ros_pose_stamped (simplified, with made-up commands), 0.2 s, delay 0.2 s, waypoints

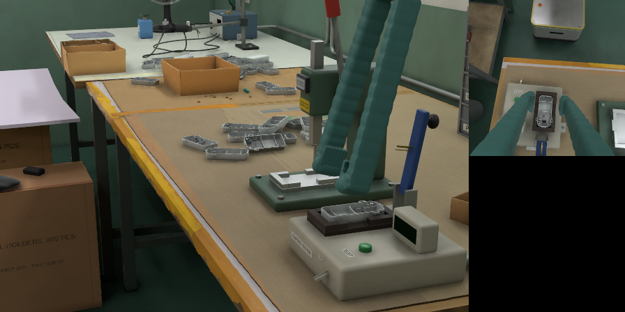R 1047 -64 887, -27 2 -96, 3 100 1, 65. Camera 605 -979 1220, 28 91 -30, 96 -29 -1
pose: {position: {x: 1.0466, y: -0.0641, z: 0.8872}, orientation: {x: -0.016, y: -0.991, z: -0.006, w: 0.134}}
gripper: {position: 0.0648}

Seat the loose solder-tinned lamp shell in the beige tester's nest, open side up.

pose: {position: {x: 1.0140, y: -0.0621, z: 0.9257}, orientation: {x: -0.015, y: -0.995, z: -0.008, w: 0.101}}
gripper: {position: 0.0698}
